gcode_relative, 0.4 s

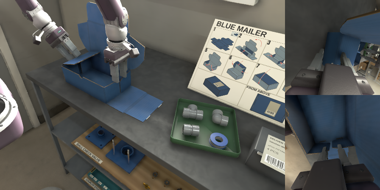R 504 -117 87, 2 -1 -100, 100 2 2, 35. L 496 149 89, 27 -54 -79, 3 -82 57, 56. Base. Camera 27 -558 505, 65 45 -62, 59 -80 4

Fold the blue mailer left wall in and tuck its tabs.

T1 G91 G1 X0.2 Y-0.5 Z-0.1 A0.0 B0.0 C0.0 S36.2
T2 G91 G1 X4.2 Y-30.4 Z0.0 A15.1 B3.5 C-1.0 S54.0
